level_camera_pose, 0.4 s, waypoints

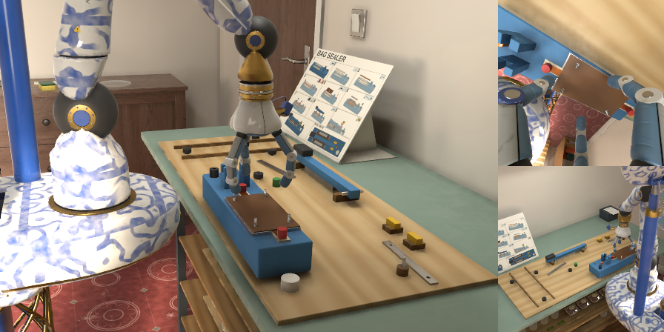R 18 340 933, 2 100 0, 33 0 -94, 90, tips 0 -53 147, 46 27 146, -46 27 147. Base. Camera 470, 1 32 95, 100 -2 0
R504585483502600500533500406090t500500500i500500500m500500500 B500500500

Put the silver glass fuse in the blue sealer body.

R505579483500600500533500406090t500499500
